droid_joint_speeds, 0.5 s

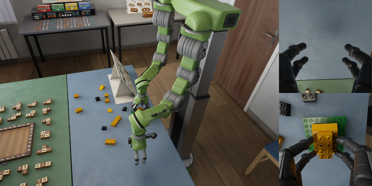R joints -48 -29 37 86 142 114 18, 270 11 68, 0 -1 -100, -99 13 0, 45, tips 19 -31 146, 18 30 146, -18 30 146, -18 -30 146. L joints 35 -8 40 82 119 150 -9, 402 419 196, 0 -1 -100, 4 100 0, 86, tips 18 51 146, 18 -51 146, -18 -51 146, -18 51 146. Torso joints 842. Base. Camera 558 953 1074, -21 -73 -65, -97 26 2

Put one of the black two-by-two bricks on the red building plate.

[0.00, -0.05, 0.09, 0.06, -0.08, 0.14, -0.08, 0.57, 0.000, 0.000, 0.000, 0.000, 0.000, 0.000, 0.000, 0.000, 0.000, 0.000, 0.004, 0.000, 0.00, 0.00, 0.00, 0.00, 0.00, 0.00, 0.00, 0.32, 0.000, 0.000, 0.000, 0.000, 0.000, 0.000, 0.000, 0.000, 0.000, 0.000, 0.000, 0.000, 0.000, 0.000, 0.000, 0.000]
